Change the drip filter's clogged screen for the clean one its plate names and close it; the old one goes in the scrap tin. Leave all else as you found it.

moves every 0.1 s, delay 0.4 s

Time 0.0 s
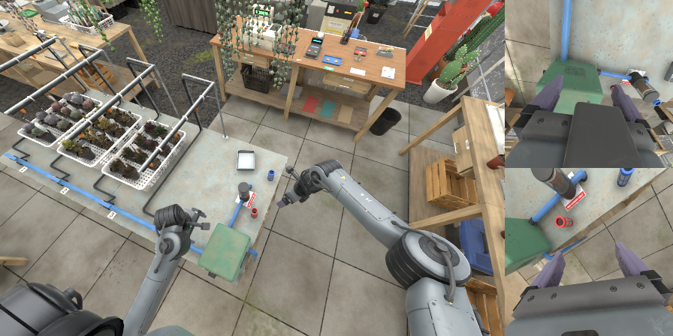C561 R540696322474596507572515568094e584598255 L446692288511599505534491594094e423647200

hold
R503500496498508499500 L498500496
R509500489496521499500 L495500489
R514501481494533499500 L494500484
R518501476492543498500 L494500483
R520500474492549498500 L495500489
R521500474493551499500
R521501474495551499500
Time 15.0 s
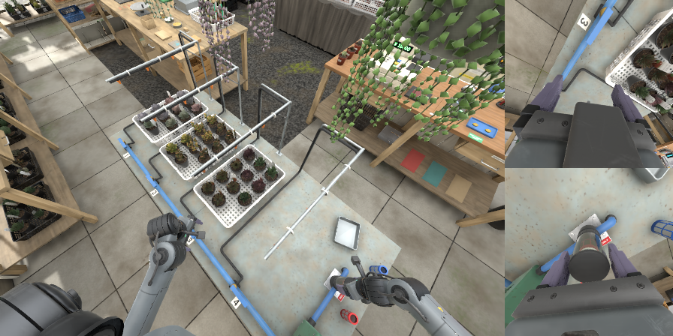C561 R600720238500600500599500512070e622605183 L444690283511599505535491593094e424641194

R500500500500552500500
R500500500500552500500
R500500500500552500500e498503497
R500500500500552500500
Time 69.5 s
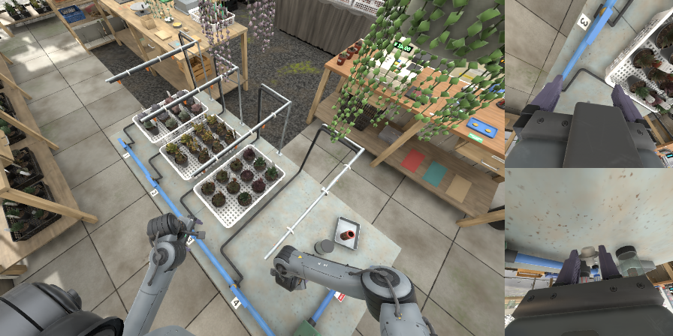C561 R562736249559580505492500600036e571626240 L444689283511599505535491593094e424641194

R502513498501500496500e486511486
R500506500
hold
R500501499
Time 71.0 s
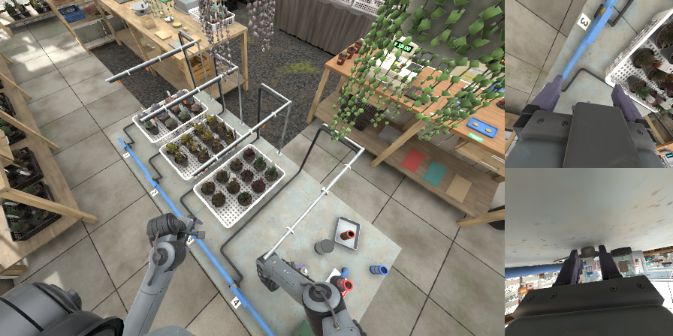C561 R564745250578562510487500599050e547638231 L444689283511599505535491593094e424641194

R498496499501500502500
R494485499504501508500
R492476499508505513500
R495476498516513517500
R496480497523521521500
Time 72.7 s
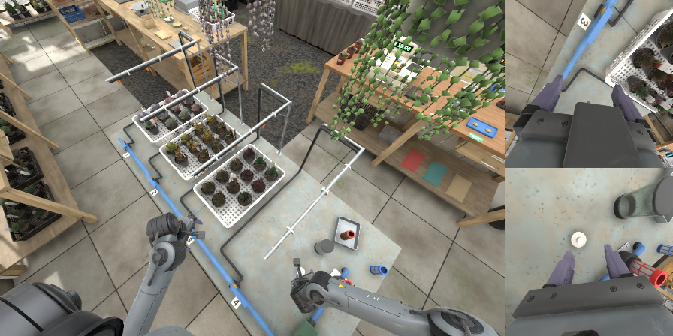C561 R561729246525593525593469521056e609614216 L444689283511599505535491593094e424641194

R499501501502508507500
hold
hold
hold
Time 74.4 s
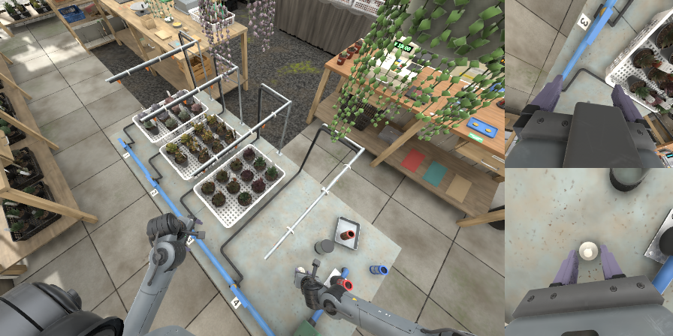C561 R560743249507595530597500478042e608620211 L444689283511599505535491593094e424641194

R500500500500500500460
R500500500500500500460
R500500500500500500460
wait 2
R500500500500500500473
hold
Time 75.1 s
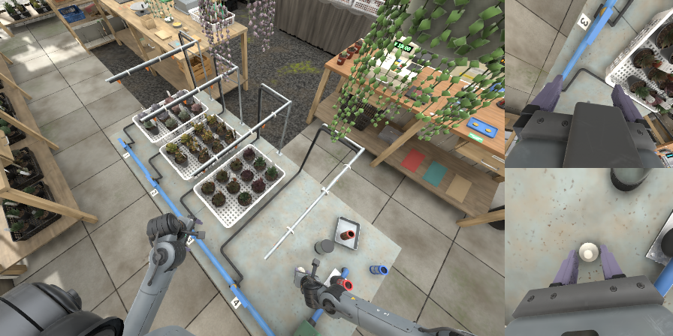C561 R560743250507595530597500478041e608620211 L444689283511599505535491593094e424641194

hold
R500492500
R500478500500501500500
R501465500500502500500
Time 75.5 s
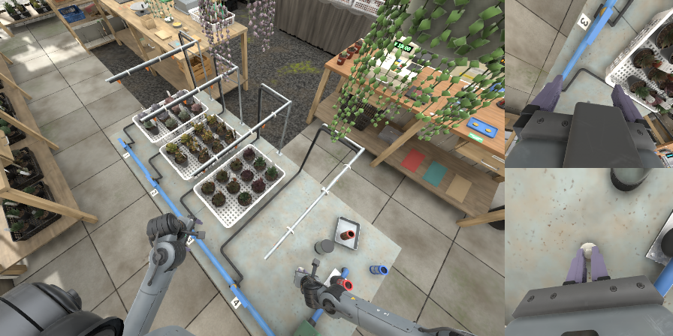C561 R560743250507595530597500478014e608620211 L444689283511599505535491593094e424641194

R501455500500503500500
R501450500500503500500e519476490
R501450499500503500500e517477491
R505453498499505500500
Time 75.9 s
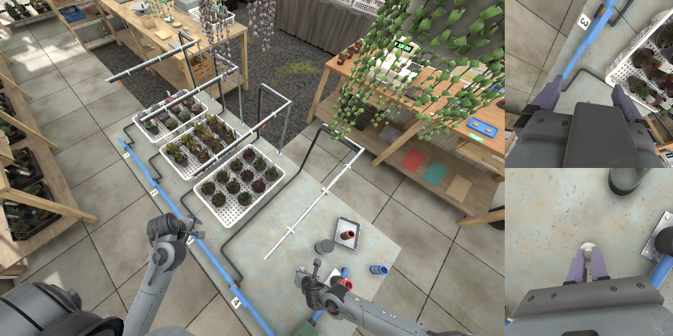C561 R560734250507595530597500476014e612615208 L444689283511599505535491593094e424641194

R514458496499507500500
R526468493499509500500
R538481488499512500500
R546491486500514500500
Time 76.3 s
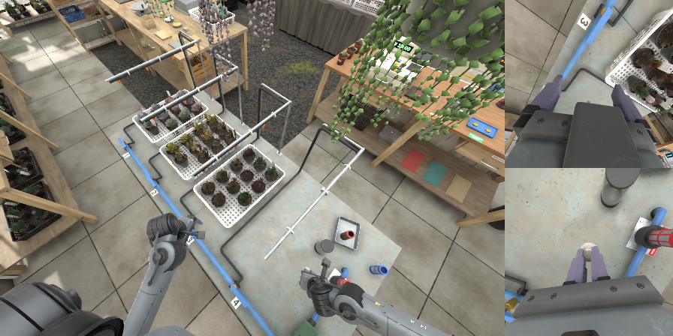C561 R561712249509595529596500470014e620605203 L444689283511599505535491593094e424641194

R550497486500514500500
R548501486500513500500
R545503486500513499500
R537508488500512499500e502490485
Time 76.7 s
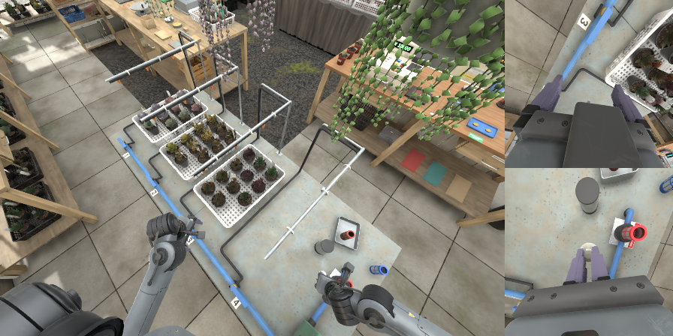C561 R577702244513595527589500454014e626595190 L444689283511599505535491593094e424641194

R525516493501510500500e500498496
R514521497501508500500
R505522498500506500500
R501518499500504499500
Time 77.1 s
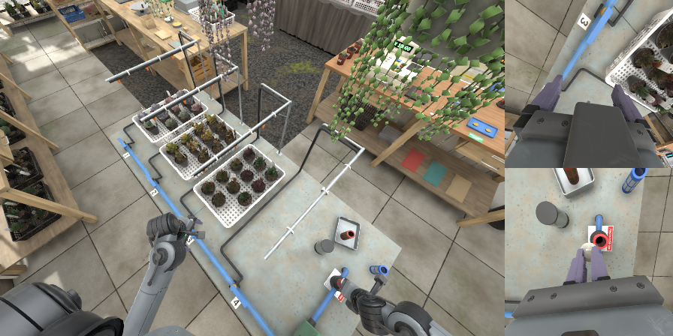C561 R596703238519595523578500438014e628589179 L444689283511599505535491593094e424641194

R500514500500502499500
R500509500500501500500
hold
hold
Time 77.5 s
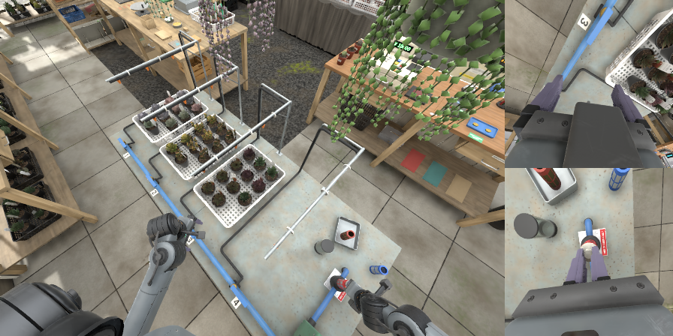C561 R600713237521595522572500430014e627593182 L444689283511599505535491593094e424641194

hold
R500501499500500500540
R500501499500500500540
R500501500500500500540
R500501500500500500540
R500501500500500500540
R499500500500500500540
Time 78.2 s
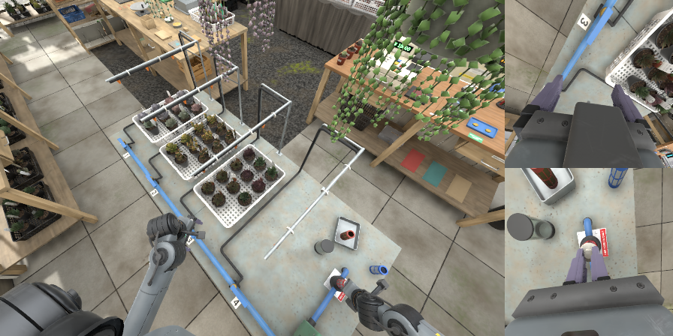C561 R600715237522595522571500429014e627594182 L444689283511599505535491593094e424641194

R500499500500500500540
R500500500500500500533
hold
hold
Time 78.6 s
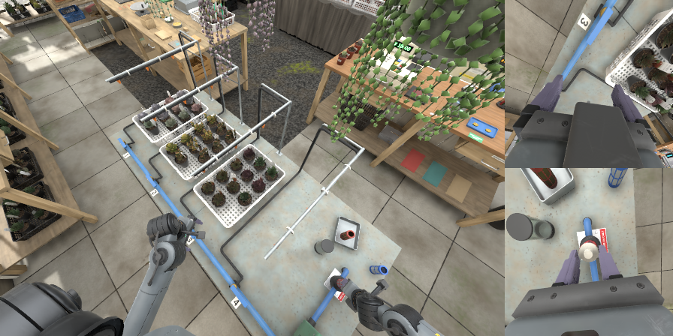C561 R600715237522595522571500429051e627594183 L444689283511599505535491593094e424641194

hold
hold
R500493501498495500500
R499480502495486499500
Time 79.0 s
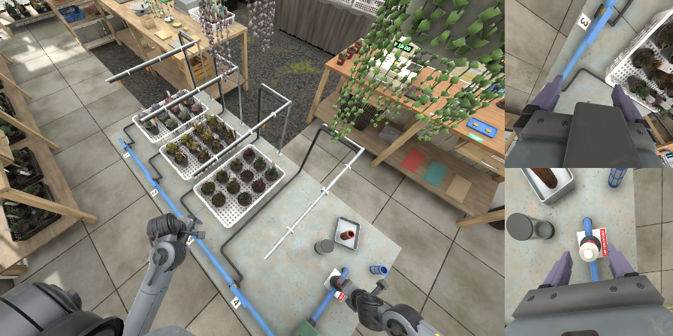C561 R600715237522595522571500429080e627594183 L444689283511599505535491593094e424641194

R498475508492476498500
R494478517489468498500
R491485528488462499500
R489493536488459500500e497499544
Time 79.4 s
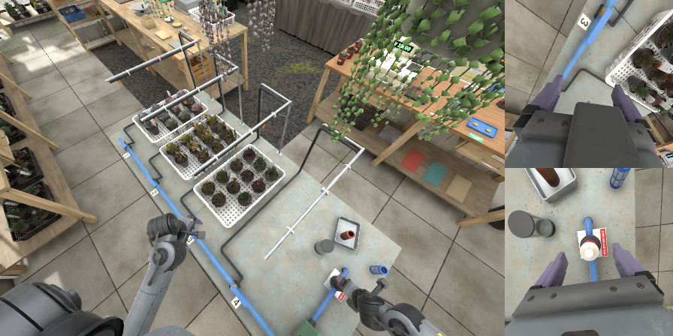C561 R600711238520596521578497437084e628592182 L444689283511599505535491593094e424641194

R489498539489458500500e493500550
R489499541490457501500e490499549
R488501539490458502500
R489502538492460502500
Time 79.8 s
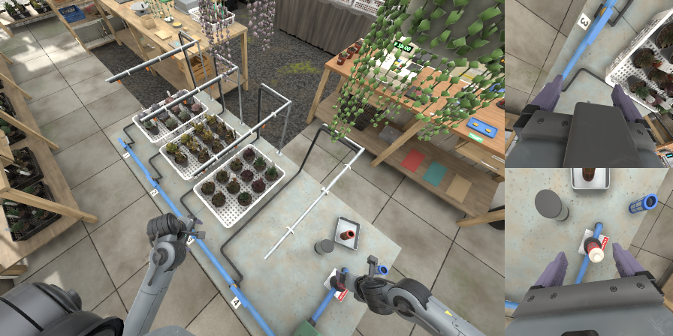C561 R596704249512598513599489490084e628590194 L444689283511599505535491593094e424641194

R490508533494465503500
R493516525496472503500
R495521516498482502500
R498522507499492501500
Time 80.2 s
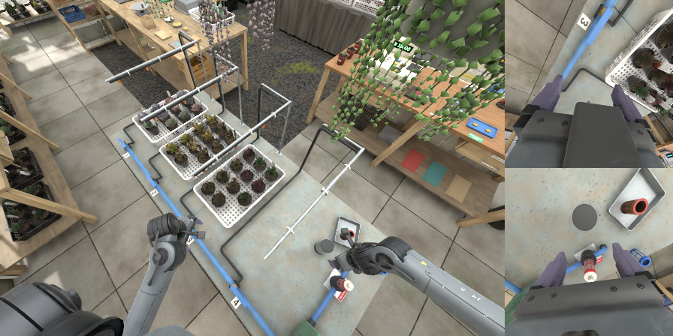C561 R591705267504600504585494553084e622590215 L444689283511599505535491593094e424641194

R499516502
R500507500500499500500
hold
R501500500
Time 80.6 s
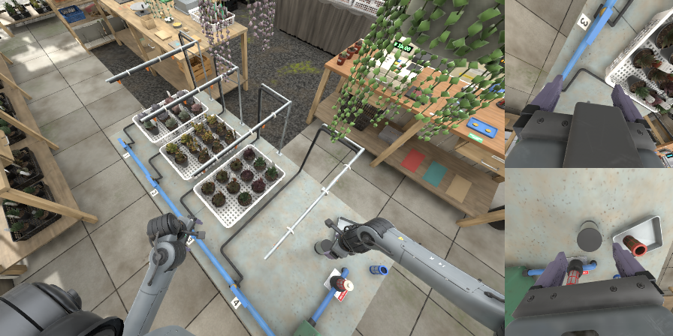C561 R589713275500600500566500575084e616594226 L444689283511599505535491593094e424641194

hold
hold
hold
R499514501
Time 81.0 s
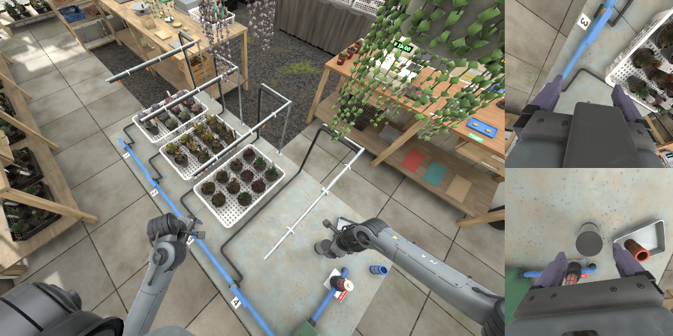C561 R589715275500600500565500576084e615595226 L444689283511599505535491593094e424641194

R499529502
R498533501
R499530501
R500524501
R500517501
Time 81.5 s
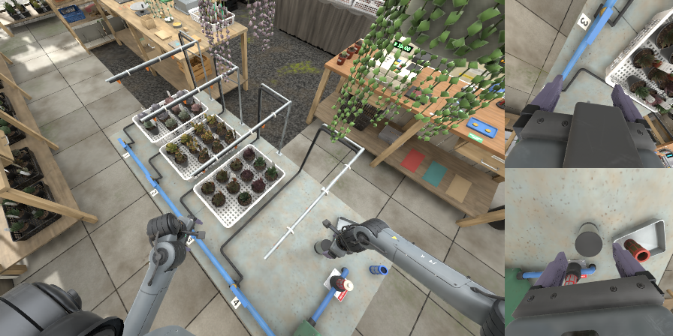C561 R589719275500600500565500576084e612599228 L444689283511599505535491593094e424641194

R500509501
hold
R500500500500501500500
hold
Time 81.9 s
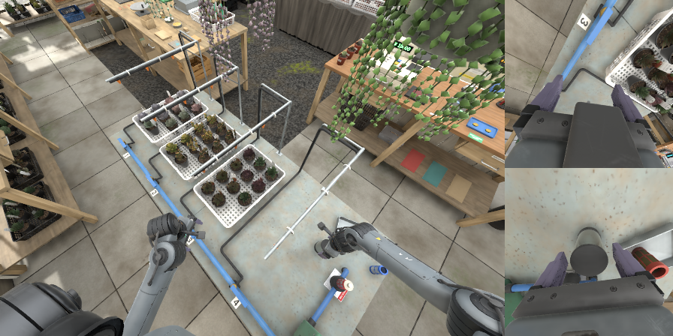C561 R589731275500600500565500576084e607606230 L444689283511599505535491593094e424641194

hold
R500500500500500500460
R500500500500500500460
R500500500500500500460
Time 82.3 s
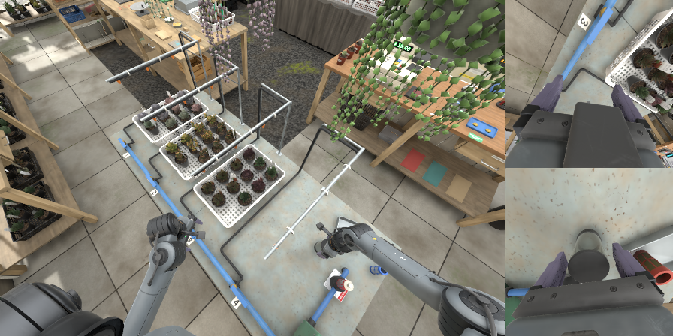C561 R589733275500600500566500575084e606606230 L444689283511599505535491593094e424641194

hold
R500500500500500500460
R500500500500500500460
R500500500500500500490
R500500500500500500490
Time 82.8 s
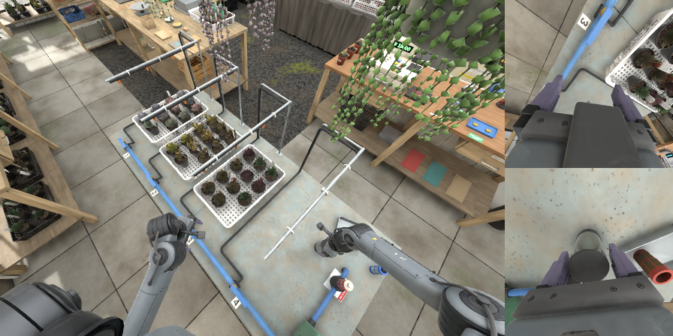C561 R589733275500600500566500575059e606606230 L444689283511599505535491593094e424641194

R500492500500499500490
R500478500500497500500
R501464500500496500500
R501454500500495500500
R500450500499495500500
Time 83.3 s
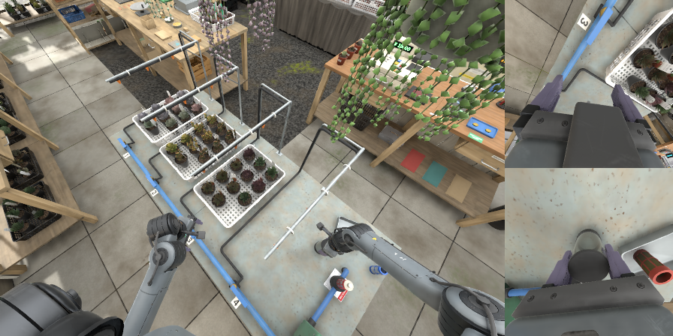C561 R589732275500600500565500576058e607606230 L444689283511599505535491593094e424641194

R500449500499495500500
R501450498500494500500e515468492
R503453493500493500500e514469490
R505460484499493500500
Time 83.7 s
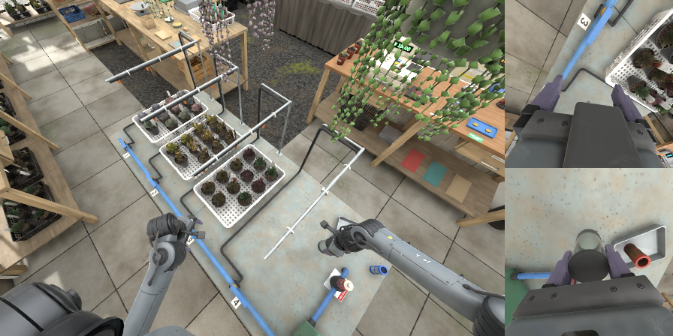C561 R589713275500600500560500580058e615594226 L444689283511599505535491593094e424641194

R509471472499492500500
R513483462500492500500
R514493455500492501500
R515500453499492501500
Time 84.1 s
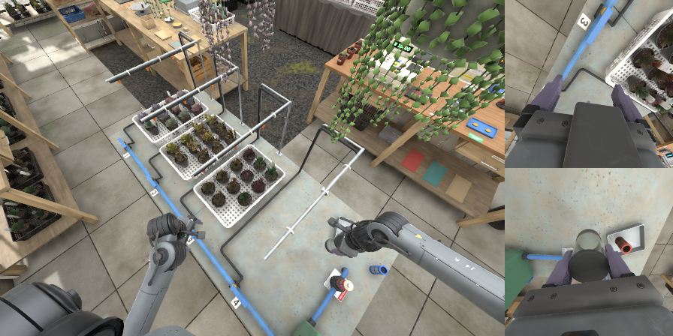C561 R590692272500600500551499586058e622580220 L444690283511599505535491593094e424641194

R515503453499492500500
R513510459500493500500
R510521468500494500500
R506532480500495500500
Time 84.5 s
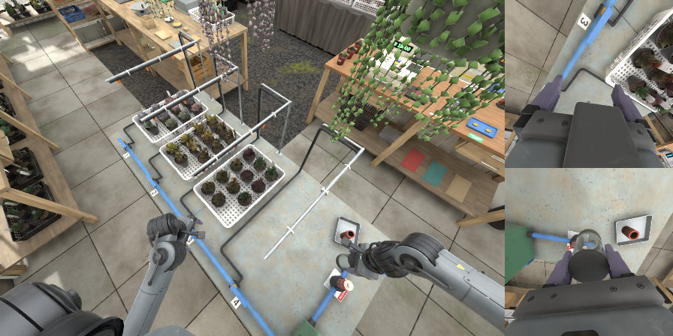C561 R596687253500600500540500592058e629576202 L444689283511599505535491593094e424641194

R503541491500497500500
R501542498500498500500e495518518
R500537500500498500500e495515519
R500529501e495515513
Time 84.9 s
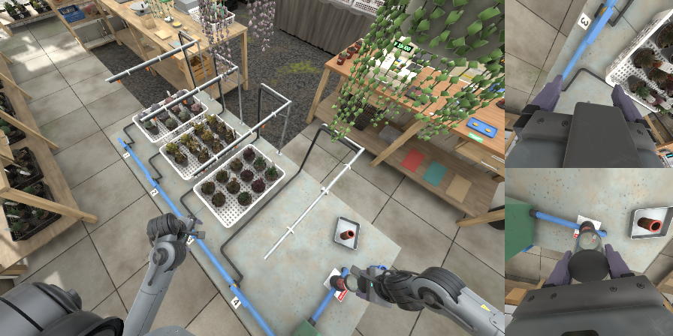C561 R600696238500600500531500595058e630579190 L444689283511599505535491593094e424641194

R500523500e496512508
R500514500
hold
R500500500500499500500
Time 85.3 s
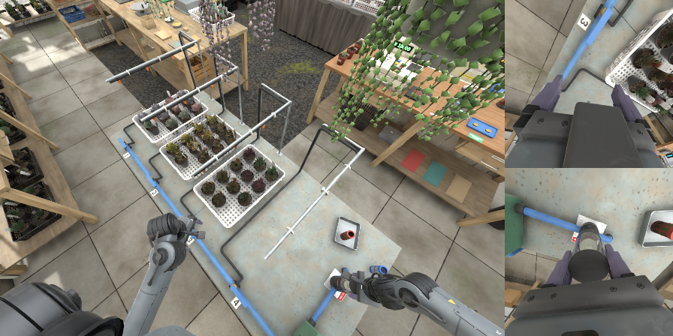C561 R601713238500600500528500596058e628586197 L444689283511599505535491593094e424641194

hold
R500500500
hold
hold
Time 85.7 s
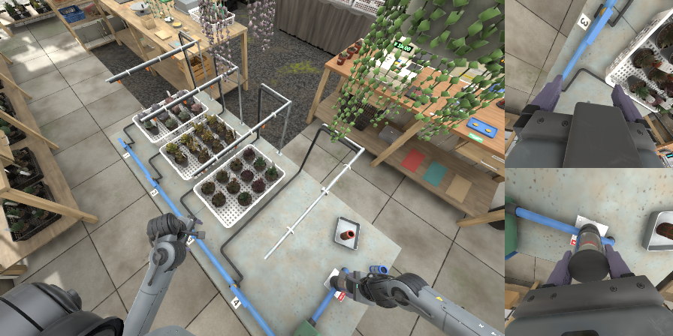C561 R600717238500600500528500596058e627588199 L444689283511599505535491593094e424641194

R500501500
R500503500
R500504500
R500504500500504500500
R500503499500523500500
R501501500499542500500
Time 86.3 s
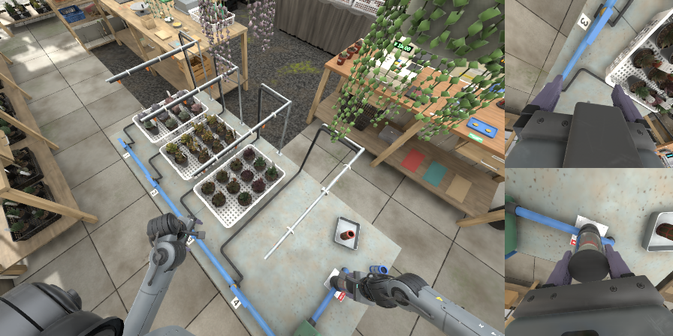C561 R600717238500600500527500596058e627589199 L444689283511599505535491593094e424641194

R501501500499550500500
R501501500499553500500
R501501500499553500500
R501501500499553500500e499505496
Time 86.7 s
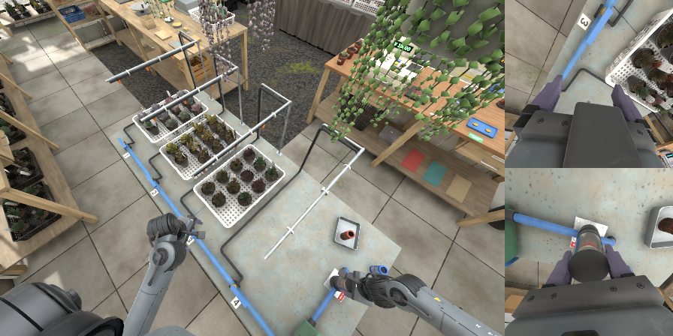C561 R600719238500600501549499587058e627591197 L444689283511599505535491593094e424641194

R501501500500553500500
R501501500500553501500
R501501500500553501500
R501501500500553501500
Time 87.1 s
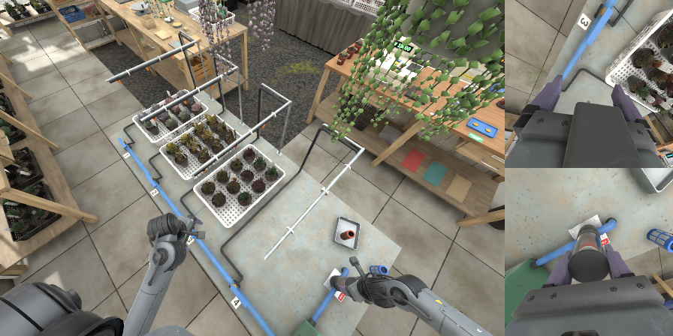C561 R600719238500600501597499525058e627594194 L444689283511599505535491593094e424641194

R501501500500552501500
R501501500500552501500e499504496
R501501500500553501500
R501501500500553501500
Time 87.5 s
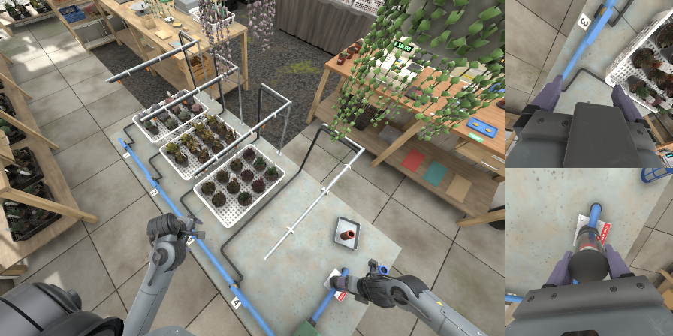C561 R600719238501600500585500447058e626596191 L444689283511599505535491593094e424641194

R501501500501553501500
R501501500501552500500
R501501500501552500500
R501502500501553500500e499503495
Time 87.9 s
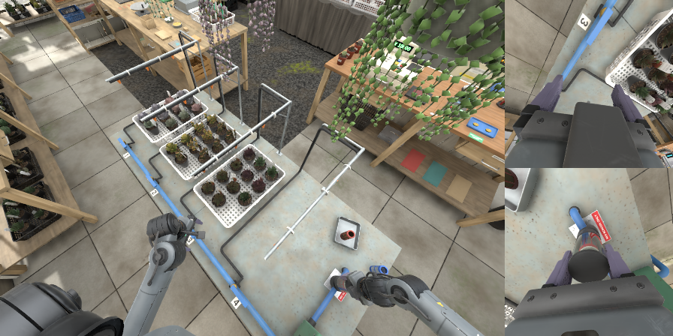C561 R600719238501600500521499402058e625599189 L444689283511599505535491593094e424641194

R501502500501553500500
R501502500501552500500
R501502500501552500500
R501502499501553500500
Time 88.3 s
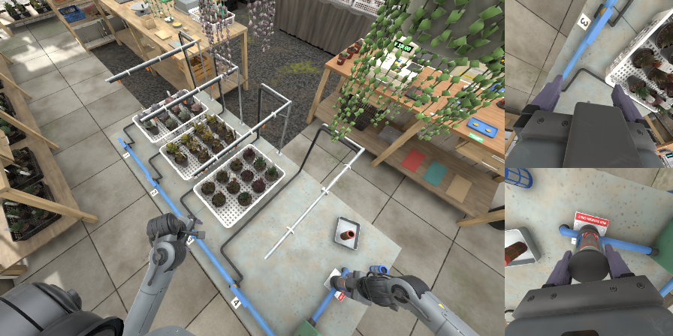C561 R600719238500600499444500417058e624601186 L444689283511599505535491593094e424641194

R501502499501553499500
R501502499500552499500e498503496
R501502499500552499500
R501502499500552499500
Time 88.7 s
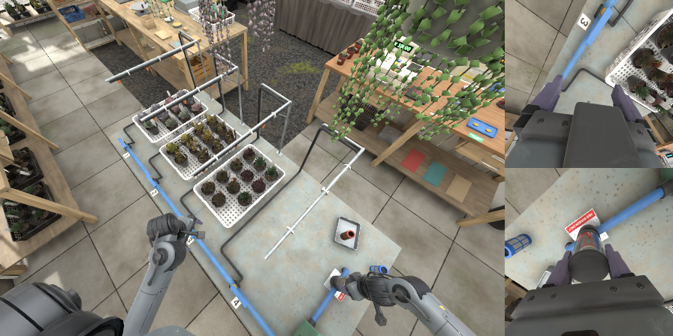C561 R600719238500600500401499484058e623603184 L444689283511599505535491593094e424641194

R501502499500553499500
R501502499500550499500
R501502499500536499500
R501502499500521499500
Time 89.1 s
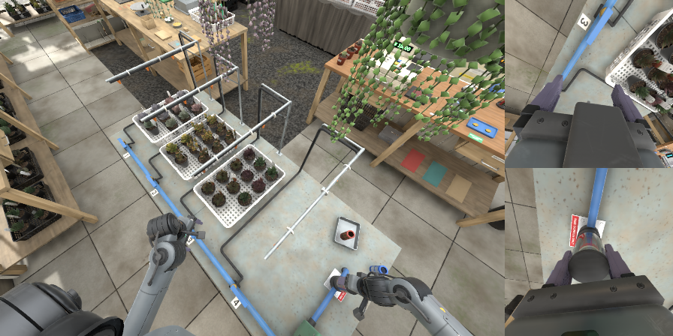C561 R600719238499600500420499560058e622605181 L444689283511599505535491593094e424641194

R501502499500515499500e500500502
R501502499500514499500
R500502500500514499500
R500502501500513499500e490516489
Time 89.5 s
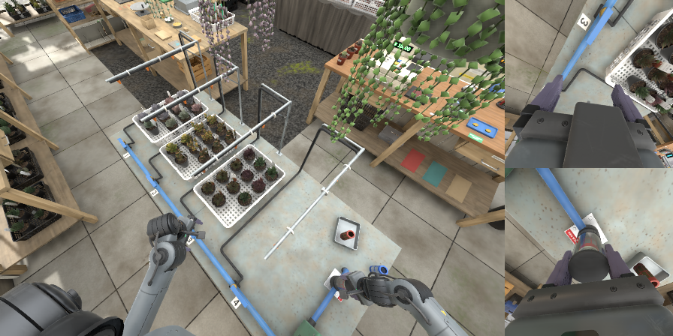C561 R600719238499600500471499596058e621607179 L444689283511599505535491593094e424641194

R500501501500513500500e480530479
R500501501500514500500e472536476
R500501502500516500500e465539477
R500501501500516500500e460540481
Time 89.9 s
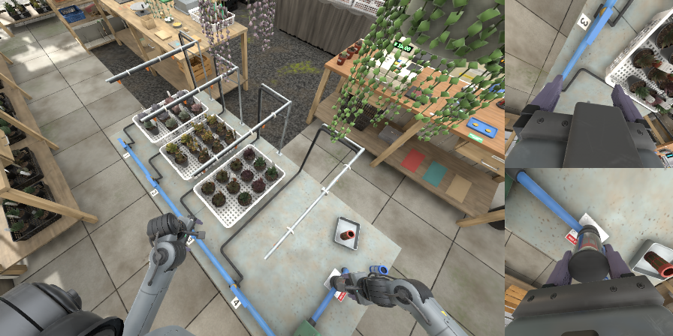C561 R600720238500600500492500600058e619610177 L444690283511599505535491593094e424641194

R500501501500516500500e457539486
R500501501500517500500e454536492
R501501501500517500500e453533498
R501501500500514500500e459526502
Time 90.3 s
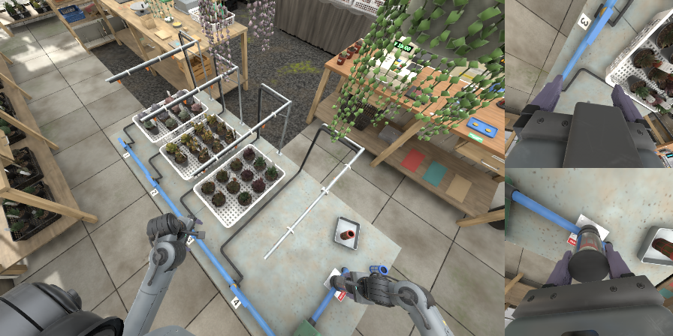C561 R600719238500600500515500599058e605626167 L444689283511599505535491593094e424641194

R501502500500508500500
hold
hold
hold
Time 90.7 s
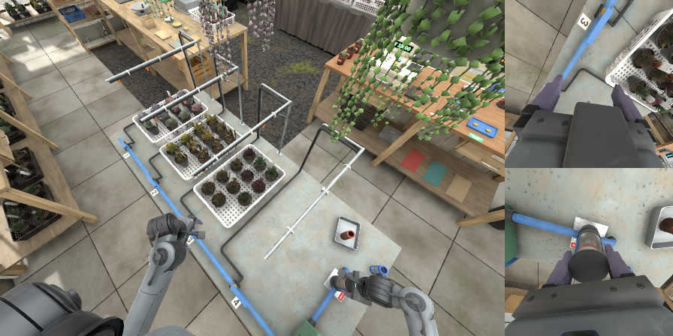C561 R600719238500600500540500592058e586639165 L444689283511599505535491593094e424641194

R500500500500500500500
hold
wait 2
R500500500500500500512
hold
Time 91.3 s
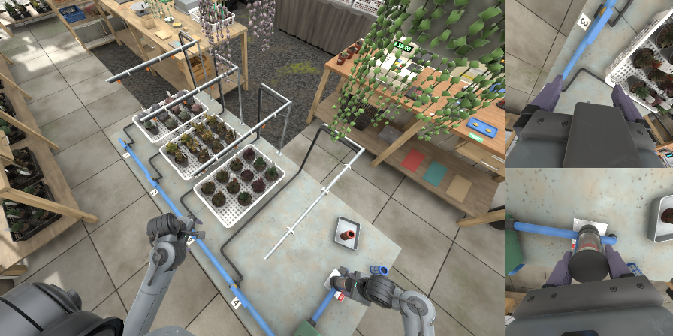C561 R600719238500600500544500590058e585640165 L444689283511599505535491593094e424641194

hold
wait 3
R500500500500496500500
R500501500500477500500
R501501500500458500500
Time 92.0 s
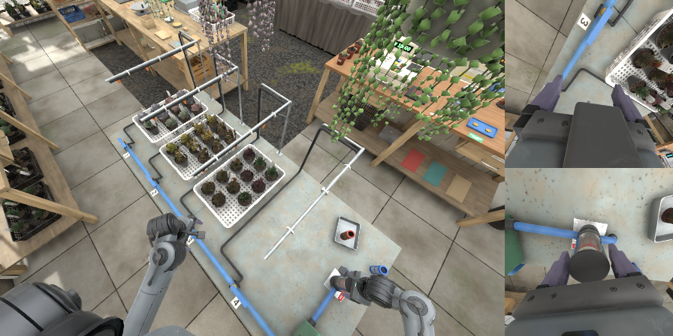C561 R600719238500600500544500590070e585640165 L444689283511599505535491593094e424641194

R501500500500450500500
R500500500500448500500
R500500500500448500500
R500500500500449500500
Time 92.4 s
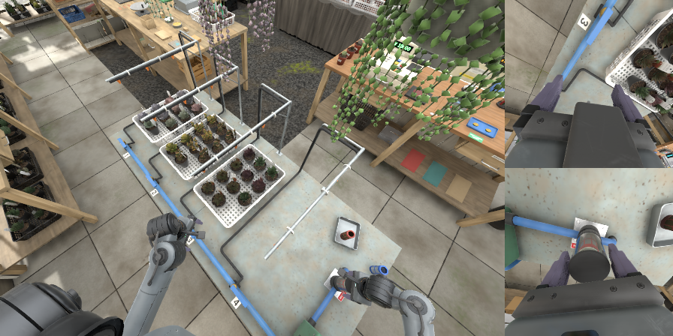C561 R600720238500600500521500598070e589638165 L444689283511599505535491593094e424641194

R500500500500449500500
R500500500500449500500
R500500500500449500500
R500500500500448500500
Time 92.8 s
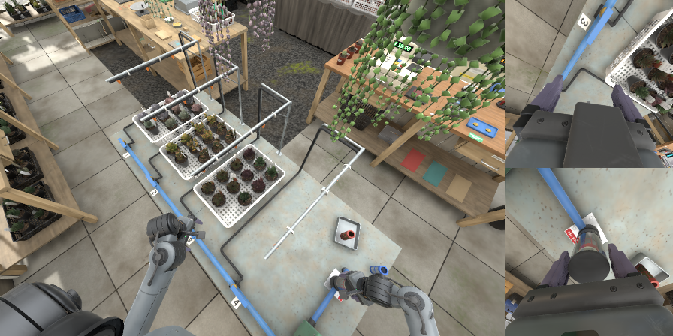C561 R601720238500600500445500584070e598631166 L444689283511599505535491593094e424641194

R500499500500448500500
R500499500500449500500
R500500500500449500500
R500500500500449500500
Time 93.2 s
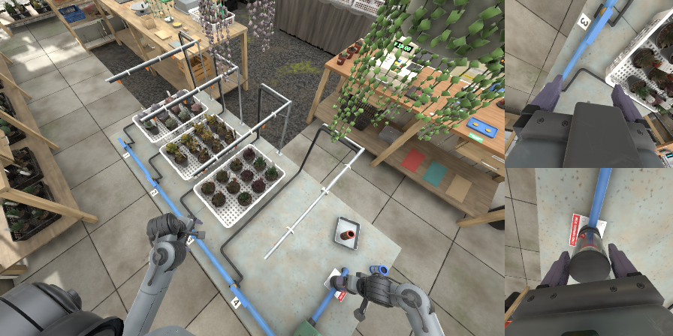C561 R601720238500600500402500519070e605626167 L444689283511599505535491593094e424641194

R500500500500449500500
R500500500500448500500
R500500500500449500500
R500500500500449500500
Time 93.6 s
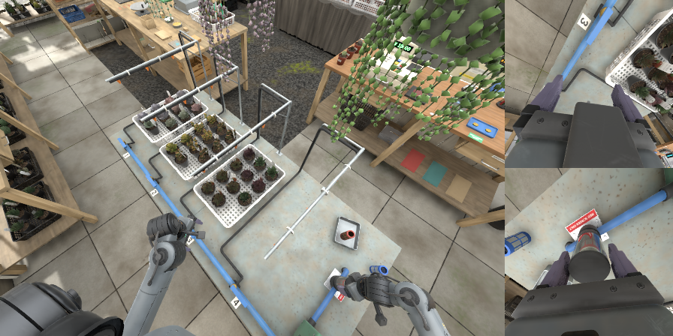C561 R600720238500600500418500443070e610621170 L444689283511599505535491593094e424641194

R500500500500448500500
R500499500500449500500
R500499500500449500500
R500500500500448500500
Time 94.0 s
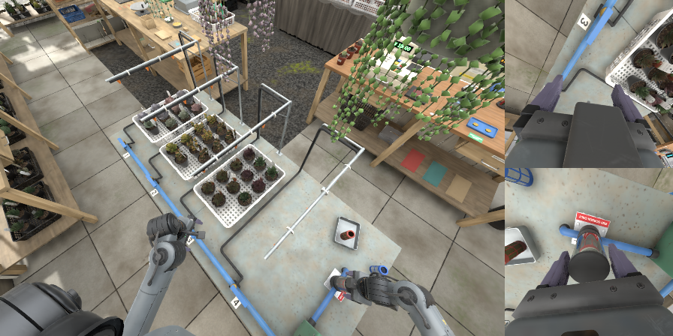C561 R600720238500600500482500402070e614617172 L444689283511599505535491593094e424641194

R500500500500448500500
R500500500500449500500
R500500500500449500500
R500500500500448500500
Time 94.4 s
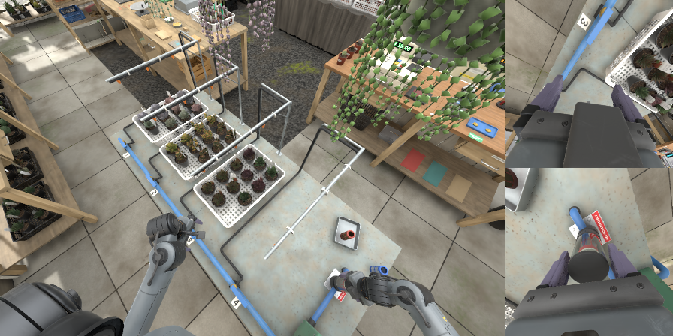C561 R601720238500600500558500419070e617613175 L444689283511599505535491593094e424641194

R500500500500448500500
R500500500500449500500
R500499500500449500500
R500499500500449500500
